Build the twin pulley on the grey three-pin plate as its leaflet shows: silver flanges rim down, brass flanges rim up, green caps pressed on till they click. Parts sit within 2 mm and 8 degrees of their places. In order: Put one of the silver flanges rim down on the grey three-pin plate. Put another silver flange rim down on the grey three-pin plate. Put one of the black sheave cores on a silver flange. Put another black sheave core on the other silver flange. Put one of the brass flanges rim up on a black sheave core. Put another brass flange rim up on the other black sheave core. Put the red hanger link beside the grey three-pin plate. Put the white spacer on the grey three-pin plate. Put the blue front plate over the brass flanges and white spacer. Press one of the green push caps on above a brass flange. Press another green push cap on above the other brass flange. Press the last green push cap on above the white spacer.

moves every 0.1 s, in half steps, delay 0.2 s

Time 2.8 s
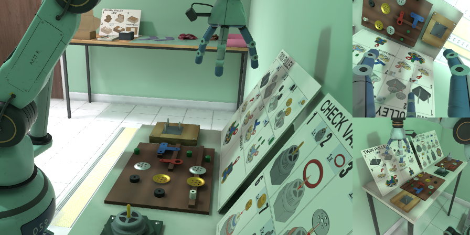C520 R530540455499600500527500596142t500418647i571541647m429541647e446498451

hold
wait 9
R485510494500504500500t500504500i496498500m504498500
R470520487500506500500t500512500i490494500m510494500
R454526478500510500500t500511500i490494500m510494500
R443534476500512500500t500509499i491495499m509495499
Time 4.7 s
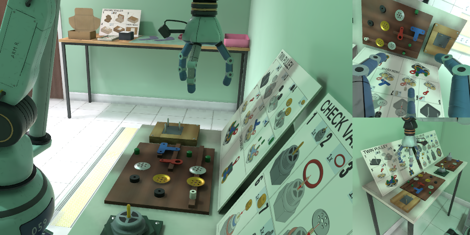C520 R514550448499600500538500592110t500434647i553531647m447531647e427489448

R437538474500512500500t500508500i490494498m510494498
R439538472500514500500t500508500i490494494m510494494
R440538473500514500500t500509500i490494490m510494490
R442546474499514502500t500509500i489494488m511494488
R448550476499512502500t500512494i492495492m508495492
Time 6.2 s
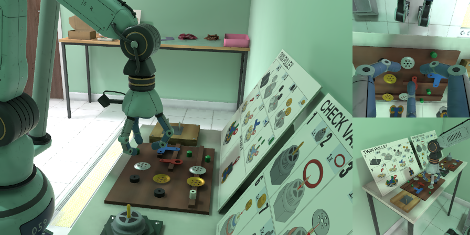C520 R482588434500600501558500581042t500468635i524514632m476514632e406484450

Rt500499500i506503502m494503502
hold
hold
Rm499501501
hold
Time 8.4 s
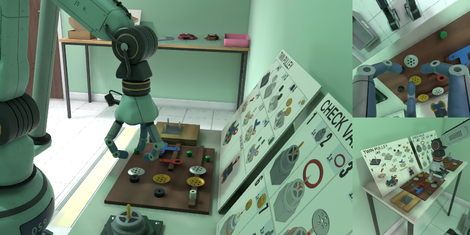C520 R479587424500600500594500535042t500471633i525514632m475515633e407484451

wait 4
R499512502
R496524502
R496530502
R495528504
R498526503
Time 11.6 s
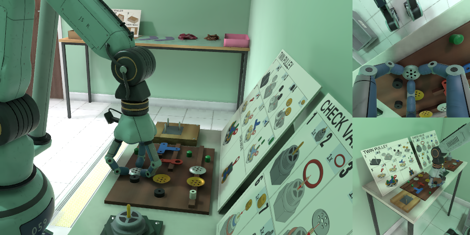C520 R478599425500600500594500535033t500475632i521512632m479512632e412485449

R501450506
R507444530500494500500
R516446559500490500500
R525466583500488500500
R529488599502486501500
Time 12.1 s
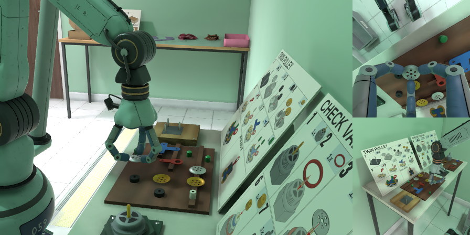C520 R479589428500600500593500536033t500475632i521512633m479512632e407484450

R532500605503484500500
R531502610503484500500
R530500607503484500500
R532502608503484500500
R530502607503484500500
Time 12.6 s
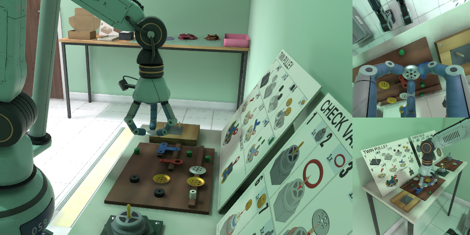C520 R487584453500600499588500548033t500475632i521512633m479512632e408484448

R529502606503484500500
R529500599503484500500
R527502592503486500500
R518504566503490500500
R511504538503494500500
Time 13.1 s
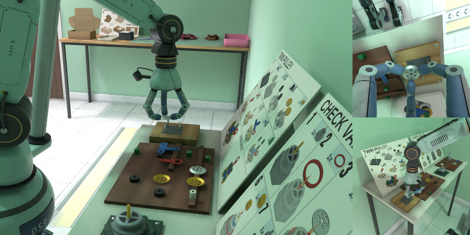C520 R495584481500600499579501561033t500475632i521512633m479512632e421487451

R507504518
hold
Ri495497497
hold
hold
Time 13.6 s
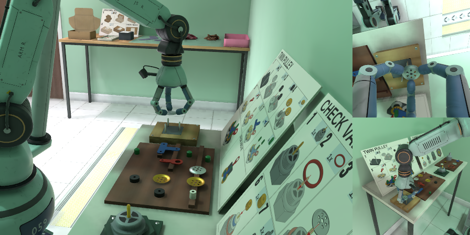C520 R498585491500600500576500565033t500475632i521512633m479512632e426489454

hold
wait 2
Rt500501500i496498497
Ri497498498m503499499
hold
Ri497499498
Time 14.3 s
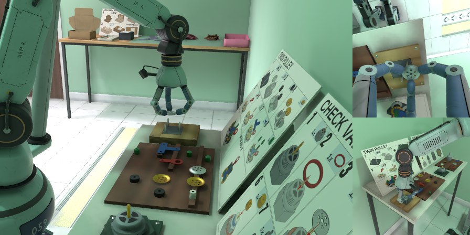C520 R498585491500600500576500565033t500475632i521512632m479511632e426489454

R498500499
R496508495
R493516490
R494518491
R495518494
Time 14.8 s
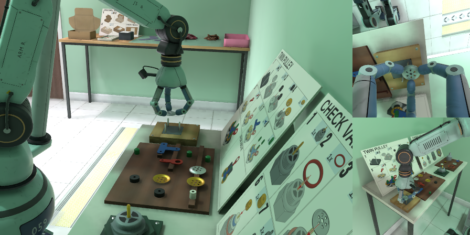C520 R497586491500600500576500565033t500475632i521511632m479512632e426488454

R497516498m503498499
R500512500t500502499i497499500m504498499
R500510500i496499500
R500512500
R500516500t500502499i496498498m503498498
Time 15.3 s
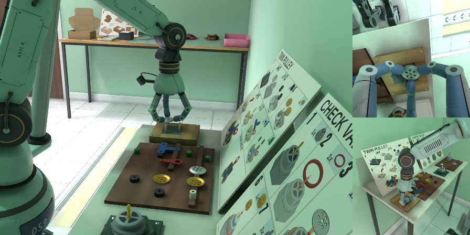C520 R496590489500600501576500565031t500475632i520511631m481511632e427489454

R500518500
R500518500
R500518500m504498498
R500518500
R500518500t500503499
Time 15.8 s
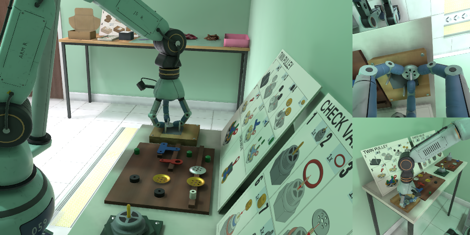C520 R496594489500600500576500565031t500475632i520511632m481511632e428489454

R500518500i495498498
Ri496498499
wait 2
R500504500
R500490500
R500478500500498500500
R500470500
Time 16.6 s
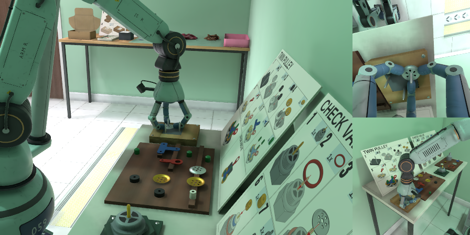C520 R496596489500600500576500565031t500476631i520511632m481511631e429490455

R504470501500500500500
R509472502
R516480505
R520490507
R515498506
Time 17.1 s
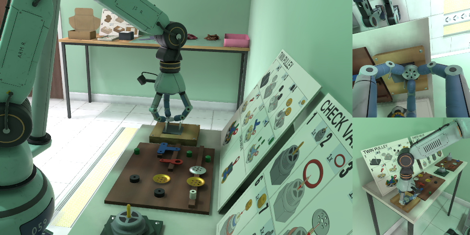C520 R497589489500600500576500565030t500476632i520511632m481511632e427489454

R509502504
hold
hold
Rt500504498i495501498
hold
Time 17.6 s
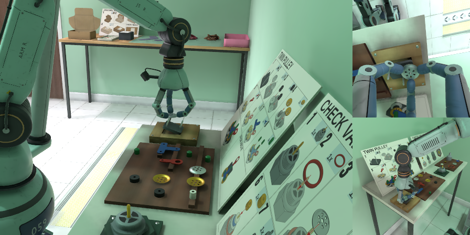C520 R499587490500600500576500565030t500474632i521509632m482510632e428489455

hold
hold
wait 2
R504506501
R503508500
R502508501
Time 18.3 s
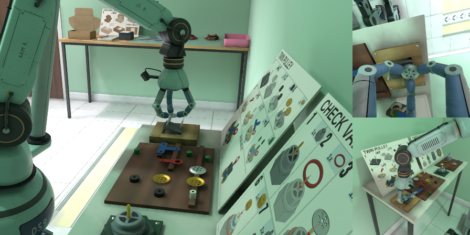C520 R499587490500600500576500565031t500474632i521509631m482510632e428489455

R502510501
R500510500
R500510500
R500510500
R500508500
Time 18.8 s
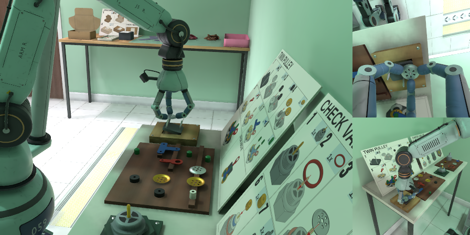C520 R498588490500600500576500565030t500474632i520511631m482510632e428489454

R501508498
R501508498i497499500m502499499
R500508500
R500508500
R500508500
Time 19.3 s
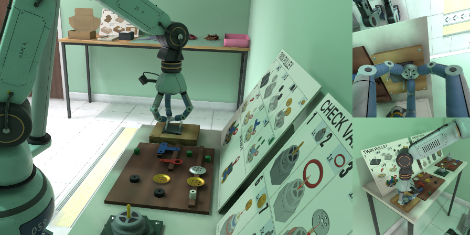C520 R498590490500600500576500565030t500474632i520511632m482510632e428489454

R503508500
R503508500
Rt500505498i497498499
R503504500
hold
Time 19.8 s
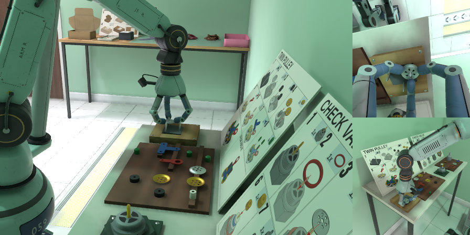C520 R497591490500600500576500565030t500474632i520511632m482510632e428489454

hold
hold
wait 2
R503506500
R500510500
R501514498i497497498m500499499
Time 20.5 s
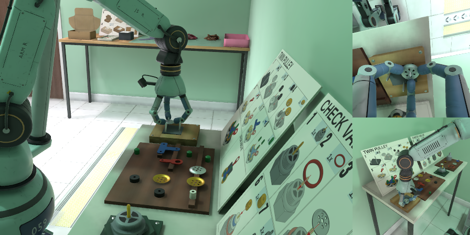C520 R497592490500600500576500565030t500474632i520511632m482510632e428489455

R503514500
R503512500
R503510500
R503508500
hold
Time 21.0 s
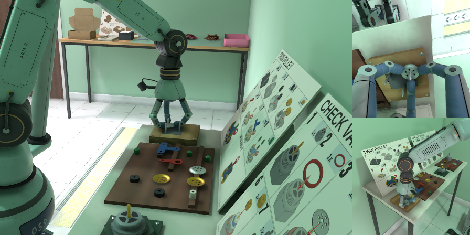C520 R497595490500600500576500565030t500474632i520511632m482510632e429490455

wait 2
Rt500502499i499498499m500499500
Rt500499500i499500500m499500500
Rt500498500i502501500m498501500
Rt500496500i504503500m496503500
R500502500t500496500i504503500
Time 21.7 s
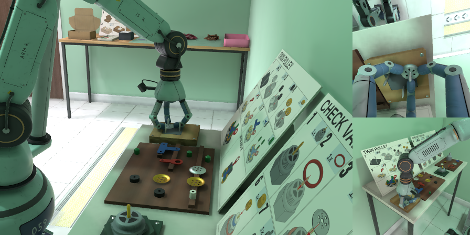C520 R497595490500600500576500565031t500474632i520511632m482510632e429490455

Rm497502500
Rt500498500
R500500500t500498500
R500498500t500498501m499501500
R500494500t500501501i497499499m502499499
R500482500t500503500i496498498
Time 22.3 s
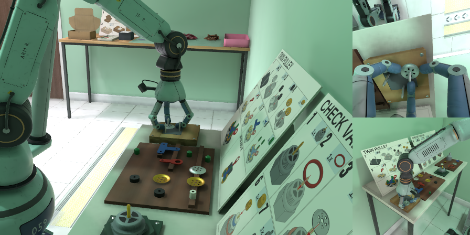C520 R497595490500600500576500565040t500469632i524513632m477513632e430490455

R500468500t500503500i501501501m498501501
R503458490500502500500t500501500
R508452469500508500500
R516462445500518500500
R523480422500526500500m499501500
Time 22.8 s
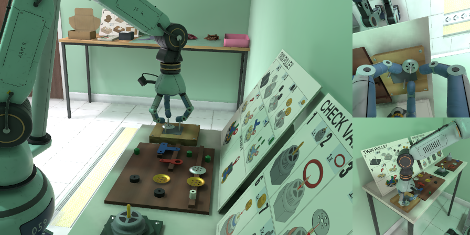C520 R497589489500600500576500564039t500471632i523513632m477513632e427489454

R527496410499532502500
R527502406499534502500
R527502403498536499500
R527500403498534499500
R528500404497534500500
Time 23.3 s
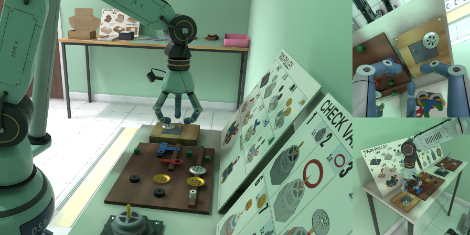C520 R503584469500600501590500544042t500471632i525514633m475515632e425488450

R528502404497534500500
R528500404498534499500
R527500406498536499500
R525506412498534499500
R523516422500530500500
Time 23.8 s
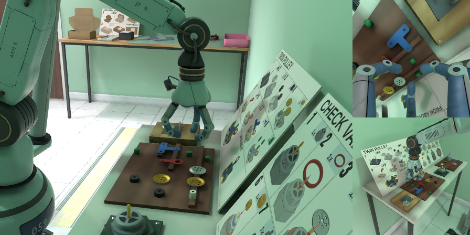C520 R511584442500600501599500513042t500471632i525514633m475515632e429490447

R516522445499524502500
R509526472497516500500
R502520491498508499500
R498510499
R500502500
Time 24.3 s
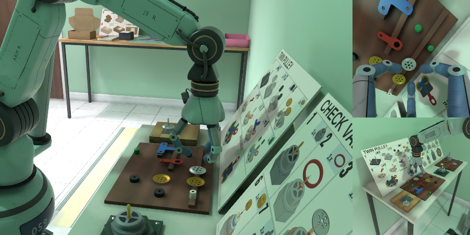C520 R516588425499600501599501488042t500471632i525514633m475515632e437494443

hold
hold
hold
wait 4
R496510499
R493522500
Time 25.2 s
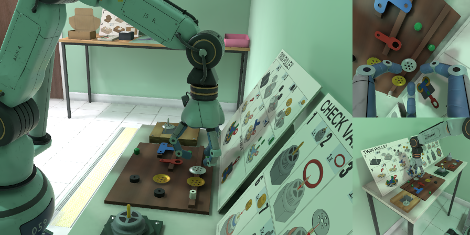C520 R515589425500600500599500487042t500471632i525514633m475515632e437494443

R493528500
R496528499
R497524500
R500516500
R500510500
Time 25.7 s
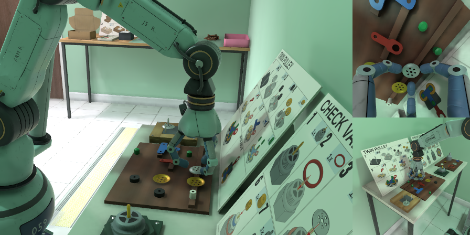C520 R514595425500600500599500487042t500471632i525514633m475515632e438494443

R500504500
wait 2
Rt500506500i495497500m504497500
hold
Ri495497500m504498500
Rt500500501i495497499m504498500
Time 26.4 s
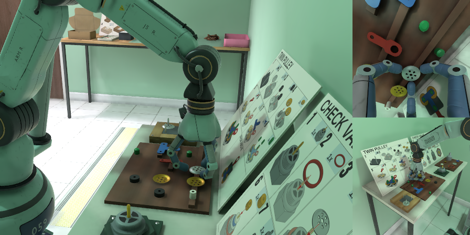C520 R514597425500600500599500487039t500472632i524514633m476514632e439495443

Rt500499499i497498498m502499499
Rt500502498i495497496m504497497
Ri496497497m504498497
Rt500503499i496497498m504498498
Rm504498499
hold
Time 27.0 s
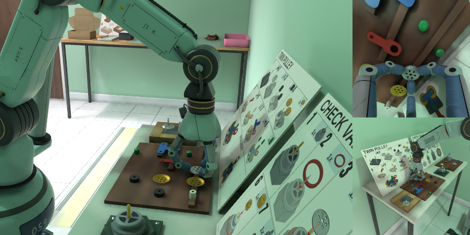C520 R514597425500600500599500487031t500476632i519512632m480512632e439495443

Ri497496499
R500498500
R500490500
R499478502
R499462502
R494454515500502500500
R485450541500504500500
R475462568500506500500
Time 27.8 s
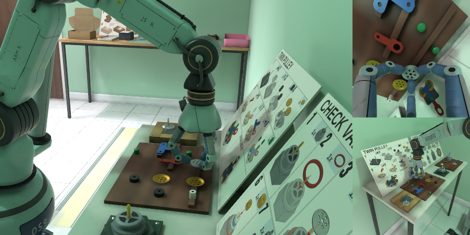C520 R514591425500600500599500487030t500476632i519511633m480511632e437494443

R469482586500506500500m502497498
R466496594502508501500
R465500598502508501500
R463500597502508501500
R462500599502508501500
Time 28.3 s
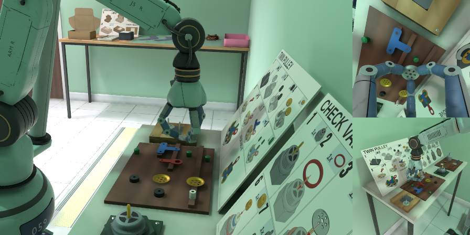C520 R506584446500600500598500481030t500475632i519511633m480511632e427489448

R466500594503506500500
R470502585503506500500
R475502568502506501500
R482502544502504501500
R492502524
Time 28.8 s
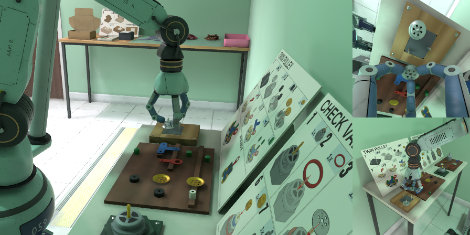C520 R497585471501600499597499475030t500475632i519511633m480511632e420487449

hold
R499502502502500501500
hold
hold
Ri498497498
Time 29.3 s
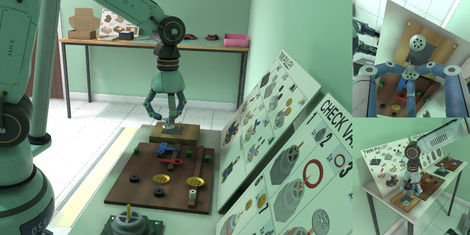C520 R495585475500600500596500473030t500475632i519511633m480511632e420487450

hold
hold
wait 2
R500502507
R498506513
R496508512
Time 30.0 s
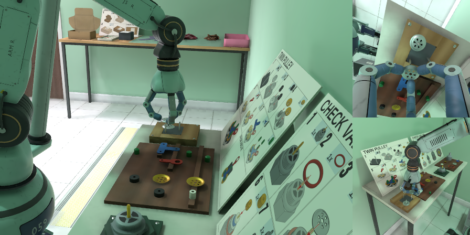C520 R495585475500600500596500473030t500475632i519511632m480511632e420487450

R496506509
R497506508
R498506506
R500508503
R500510500
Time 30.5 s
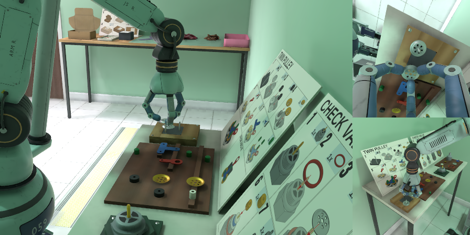C520 R495587478500600500596500473030t500475632i519511632m480511632e421487450

R500512500
R500512500
R500514500
R500518500
R500518500
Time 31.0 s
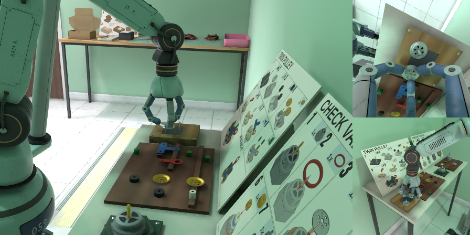C520 R495590478500600500596500473030t500475632i519511632m480511632e422487451

R500518500
R500518500
R500518500
R500512500
hold
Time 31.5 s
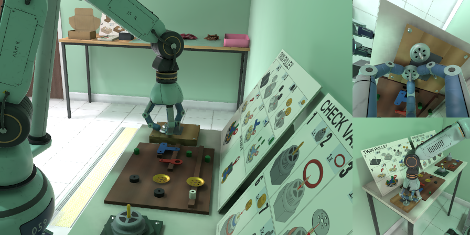C520 R495595478500600500596500473030t500475632i519510632m480511632e424488451

hold
Rt500502499i499499499m501499499
R500504500t500500501i499500500m501500500
Rt500498500i502501500m498501500
Rt500496500i503502500m497502500
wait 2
Rt500498501i502501501m498501501
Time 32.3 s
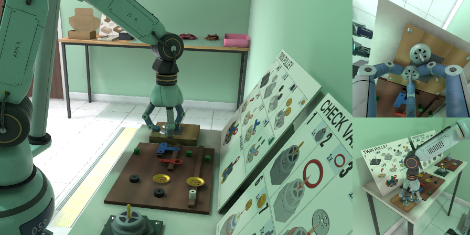C520 R495596478500600500596500473033t500474631i520511631m479512631e425488452

Rt500498501i502501501m498501501
R500502500
Ri502501501m498501501
R500498500t500498501m498501501
R500494500
R500484500t500500501i502501501
R500470500t500502500
R497456490500498500500t500502500i501501500m501500500
R494446478500494500500
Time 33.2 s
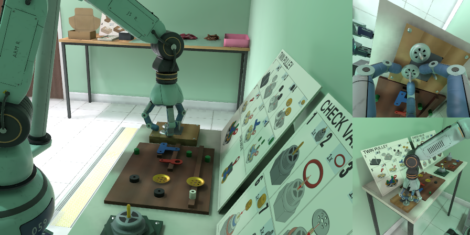C520 R495594478500600500596500473040t500470632i523513632m476513632e424488451

R488456456500484500500
R484480434500474500500
R481496421497468500500m500501500
R479502417497466500500
R479500420497466500500
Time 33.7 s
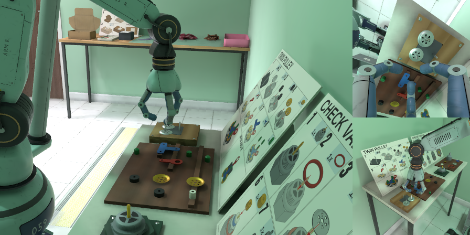C520 R492584469500600501599500485039t500472632i524514632m477513632e415485448

R481500419497466500500
R481502419497466500500
R481502419497466500500
R481500419497466500500
R479500417497466500500
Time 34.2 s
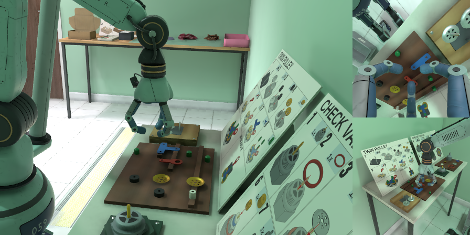C520 R487584447500600500599500516039t500472632i524514632m477514632e408484448

R478500419499466502500
R479500417497464500500
R483510423497466500500
R484524431497468500500
R488532452497472500500
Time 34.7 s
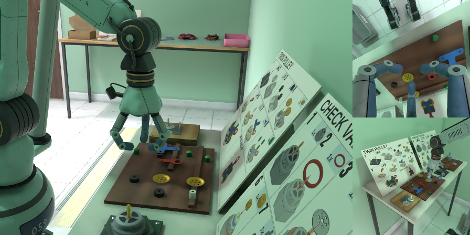C520 R481584425500600501588499547039t500472632i524514632m477514632e406484451

R494532478497482500500
R499522494497490500500
hold
R500502500500500500500
hold
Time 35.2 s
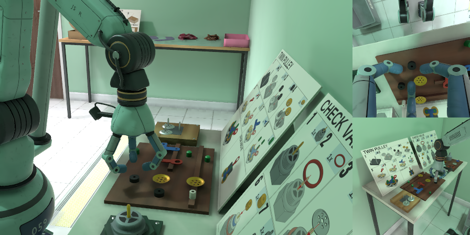C520 R478590415500600500576500565039t500472632i524514632m477514632e411484450

hold
hold
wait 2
R499512502t500501500i499499500m500499500
R500524503t500503499i496498498m503498499
R500530503t500501500i499500500m500499500
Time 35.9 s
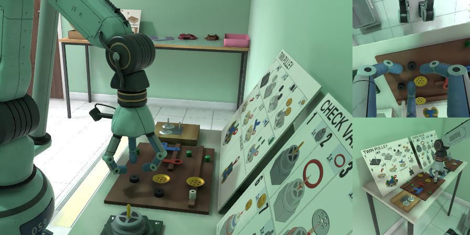C520 R478591415500600500576500565039t500472632i524514632m477514632e411484450

R499530502t500502499i497498499m503498499
R500524500t500503501i498499501m502499501
R500516500t500501500i499499500m502499500
R500508500t500502501i499500501m501500501
Rt500501499i498499499m502499499
